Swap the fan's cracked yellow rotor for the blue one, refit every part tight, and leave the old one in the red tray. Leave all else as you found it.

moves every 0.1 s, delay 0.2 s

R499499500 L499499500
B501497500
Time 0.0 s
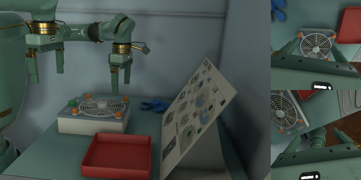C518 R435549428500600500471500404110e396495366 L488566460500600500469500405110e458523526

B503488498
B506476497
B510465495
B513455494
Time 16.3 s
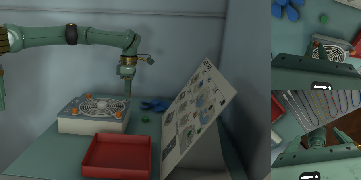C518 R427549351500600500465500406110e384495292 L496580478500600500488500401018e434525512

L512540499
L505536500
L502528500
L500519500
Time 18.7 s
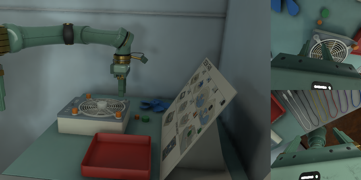C518 R427549351500600500465500406110e384495291 L483578479501600500488501401040e423525521

L445493506
L451494505
L461496504e470505511
L473498503e480506507
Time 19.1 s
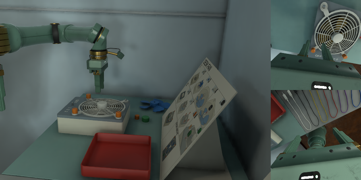C518 R427549351500600500465500406110e384495291 L461576482501600500488501401040e405526530

L485499501
hold
hold
hold
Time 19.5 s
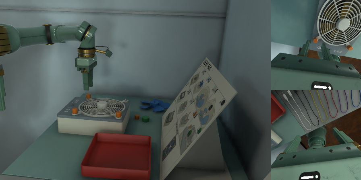C518 R427549351500600500465500406110e384495291 L453575483501600500488500401040e400527532

hold
hold
hold
L500509501
L500519502
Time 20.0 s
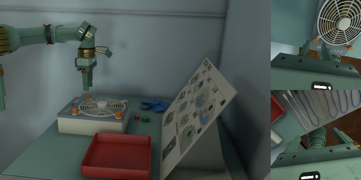C518 R427549351500600500465500406110e384495291 L453575483500600500488500401040e400527532

L500521502499500500500
L500517501
L499511500
L499506499
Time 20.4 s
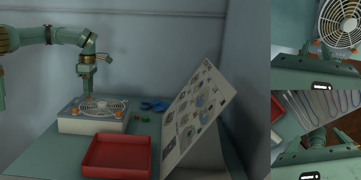C518 R427549351500600500465500406110e384495291 L454584484499600500488500401040e399528532

hold
hold
hold
L500500500500500500460
hold
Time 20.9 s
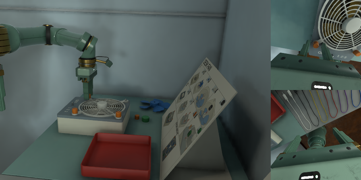C518 R427549351500600500465500406110e384495291 L453585484500600500488500401040e399528532

hold
hold
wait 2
L500496500
L500493500
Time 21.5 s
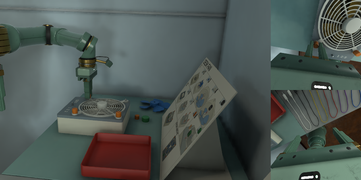C518 R427549351500600500465500406110e384495291 L453585484500600500488500401018e399528532

L499492500
L499493500
L500495500
hold
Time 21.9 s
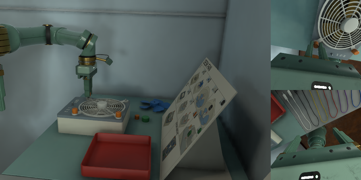C518 R427549351500600500465500406110e384495291 L453582483500600500488500401018e399528532

hold
hold
L508496497
L519493493
L533495488
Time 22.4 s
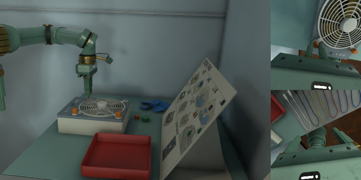C518 R427549351500600500465500406110e384495291 L454582483500600500488499401018e401527532

L543499484
L549500482
L552500481e545494475
L552501482e541493473
